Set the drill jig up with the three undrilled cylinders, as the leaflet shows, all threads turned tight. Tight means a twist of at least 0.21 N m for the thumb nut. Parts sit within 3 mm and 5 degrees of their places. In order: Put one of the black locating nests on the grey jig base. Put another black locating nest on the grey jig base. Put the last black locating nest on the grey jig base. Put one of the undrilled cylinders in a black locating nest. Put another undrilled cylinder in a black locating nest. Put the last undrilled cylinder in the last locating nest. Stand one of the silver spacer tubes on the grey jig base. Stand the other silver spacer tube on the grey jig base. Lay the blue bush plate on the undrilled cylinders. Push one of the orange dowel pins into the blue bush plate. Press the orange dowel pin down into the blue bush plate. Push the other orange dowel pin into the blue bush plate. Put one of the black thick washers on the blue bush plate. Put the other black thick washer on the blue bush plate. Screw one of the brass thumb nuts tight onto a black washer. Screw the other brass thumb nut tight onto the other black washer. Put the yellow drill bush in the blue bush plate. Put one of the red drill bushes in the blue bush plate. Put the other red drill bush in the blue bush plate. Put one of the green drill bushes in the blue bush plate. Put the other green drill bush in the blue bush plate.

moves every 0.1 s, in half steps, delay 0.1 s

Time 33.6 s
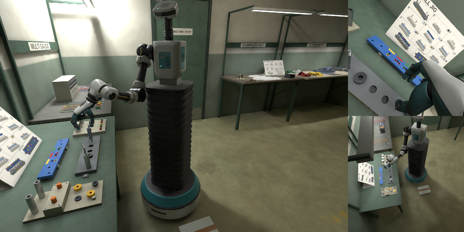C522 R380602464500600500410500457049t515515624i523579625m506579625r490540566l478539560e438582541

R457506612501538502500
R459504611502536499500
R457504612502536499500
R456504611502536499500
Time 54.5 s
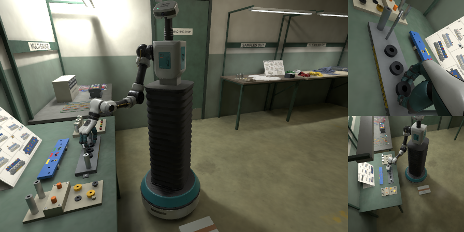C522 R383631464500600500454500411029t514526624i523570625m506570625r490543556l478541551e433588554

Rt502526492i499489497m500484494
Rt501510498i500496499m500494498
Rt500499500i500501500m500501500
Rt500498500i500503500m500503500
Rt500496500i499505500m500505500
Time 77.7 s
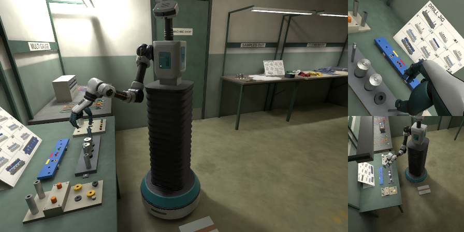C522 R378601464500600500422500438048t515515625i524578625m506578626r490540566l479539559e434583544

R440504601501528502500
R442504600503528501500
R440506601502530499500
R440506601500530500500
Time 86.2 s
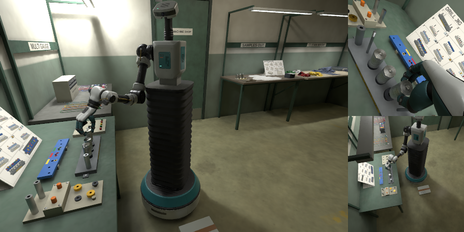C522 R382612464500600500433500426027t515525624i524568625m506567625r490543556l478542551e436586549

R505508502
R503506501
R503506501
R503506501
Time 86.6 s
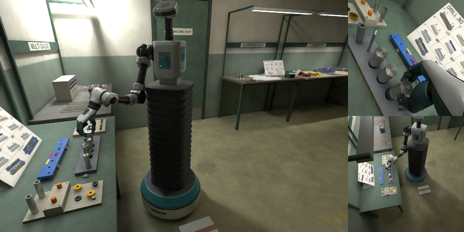C522 R382615464500600500433500426027t515525624i524568625m506567625r490543556l478542551e437587549

R503506501
R503506501
R503506501
R504508503
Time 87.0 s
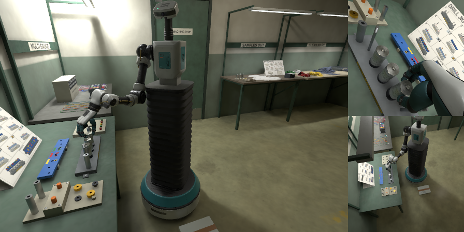C522 R382617464500600500433500426027t515525624i524568625m506567625r490543556l478542551e437587550

R503508501
R503508501
hold
hold
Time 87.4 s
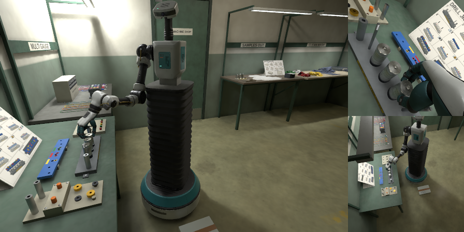C522 R382619464500600500433500426027t515525624i524568625m506567625r490543556l478542551e437587550

hold
Rt503523493i498488497m500489496
R503500501t501506499i500497499m500497499
Rt500499500i500502500m500501500
Rt500497500i500504500m500503500
Rt500494500i500506500m500506500r500499501l500500501
Rt500492500i500508500m500509500r500498504l500500503
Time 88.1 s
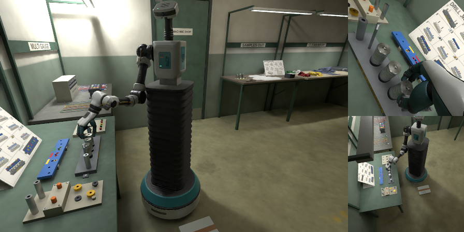C522 R382620464500600500433500426033t515522624i524571625m506570625r490543556l478542551e437587550

Rt500495500i499504500m500507500l500499503
Rt500499500m500503500r500499506l501498505
R503490501r500499505l500499503
R504472503r500500504l500500503
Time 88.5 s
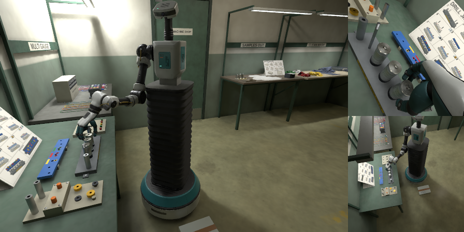C522 R382620464500600500433500426046t514516624i524577625m506577625r490541560l478540555e437587550

R503446501r500500502l500500502
R501420502500498500500r500500502
R499398503500494500500
R497386508500492500500l501500501
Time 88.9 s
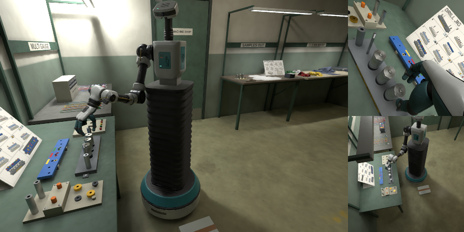C522 R382609464500600500433500425045t515517624i523576625m506577625r490540565l478540558e437586549

R494380510500492500500
R493378512501492502500
R494380510500490500500l500499501
R495386509500490500500
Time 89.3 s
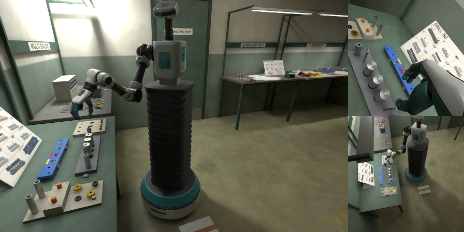C522 R381586466499600500438499422045t515517624i523576625m506577625r490540566l479540559e432581543

R495398509502492499500
R497420508502494499500
R499442507
R502468504500498500500
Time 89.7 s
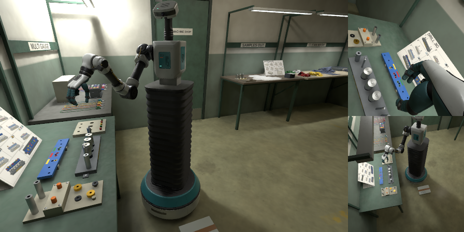C522 R379568467500600500442500419045t515517624i523576625m506577625r490540566l479539560e425574536

hold
hold
hold
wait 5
B496503497
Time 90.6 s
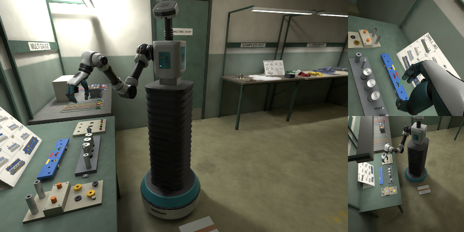C522 R379566467500600500442500418045t515517624i523576625m506577625r490540566l479539560e424572535

B491507494
R506496504 B485512489
B480516486
B474520481
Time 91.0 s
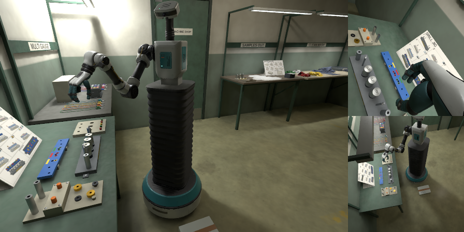C522 R381567472500600500441500420045t515517624i523576625m506577625r490540566l479539560e428572538

B469524478
B464527475
B460531472
B457534469
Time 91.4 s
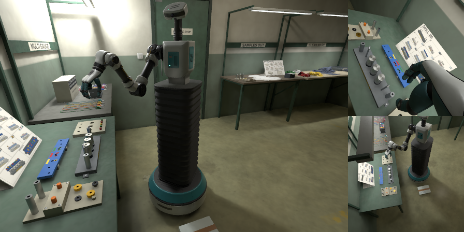C522 R388566486500600500436500423045t515517624i523576625m506577625r490540566l479539560e439573550

B454537466
B452539465
B450541463
B449541463
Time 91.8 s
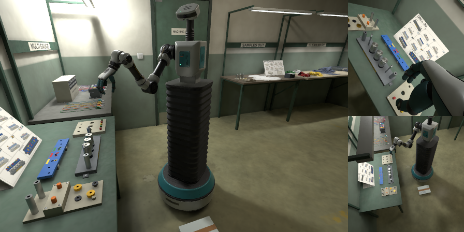C522 R403566512500600500428500430045t515517624i523576625m506577625r490540566l479539560e457572567

B448542462
B448542462
B447542462
B448541463
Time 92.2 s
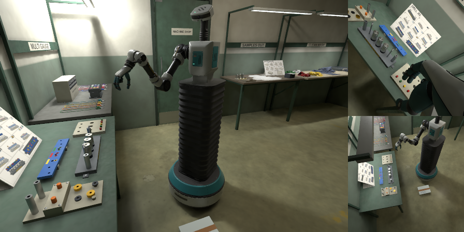C522 R420567536500600500421500439045t515517624i523576625m506577625r490540566l479539560e480572585

B451539465
B454537466
B456535468
B461532471
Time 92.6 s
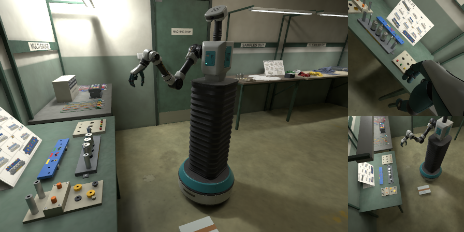C522 R440566556500600500415500447045t515517624i523576625m506577625r490540566l479539560e504572599

B465529474
B469525477
B473521481
B478516485
